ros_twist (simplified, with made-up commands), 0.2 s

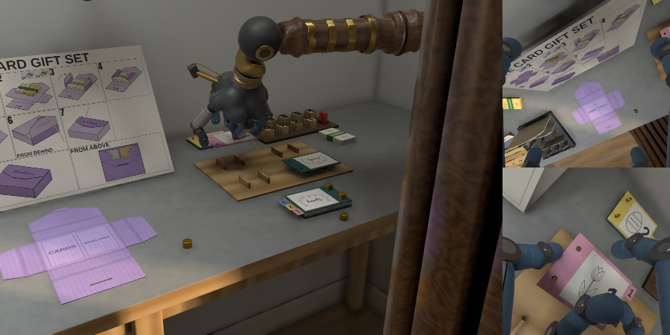R 716 -75 75, 53 0 -85, 2 -100 0, 106, tips 0 -52 178, 55 0 179, 0 73 179, 26 0 113. L 773 241 406, 4 -2 -100, 32 -95 3, 195, tips 0 110 179, 110 0 179, 0 -110 179, -110 0 179. Camera -255 396 470, 80 -44 -40, -48 -87 0

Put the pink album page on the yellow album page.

right_twist: {linear: {x: 0.161, y: -0.027, z: -0.008}, angular: {x: -0.06, y: 0.00, z: 0.02}}
right_gripper: {position: 0.091}
right_thumb: {thumb_x: 0.000, thumb_y: 0.000, thumb_z: 0.000}
right_index: {index_x: 0.000, index_y: 0.000, index_z: 0.000}
right_middle: {middle_x: 0.000, middle_y: 0.000, middle_z: 0.000}
right_ring: {ring_x: 0.000, ring_y: 0.000, ring_z: 0.000}
left_twist: {linear: {x: -0.002, y: 0.000, z: 0.001}, angular: {x: 0.00, y: 0.00, z: 0.00}}
left_gripper: {position: 0.195}
left_thumb: {thumb_x: 0.000, thumb_y: 0.000, thumb_z: 0.000}
left_index: {index_x: 0.000, index_y: 0.000, index_z: 0.000}
left_middle: {middle_x: 0.000, middle_y: 0.000, middle_z: 0.000}
left_ring: {ring_x: 0.000, ring_y: 0.000, ring_z: 0.000}
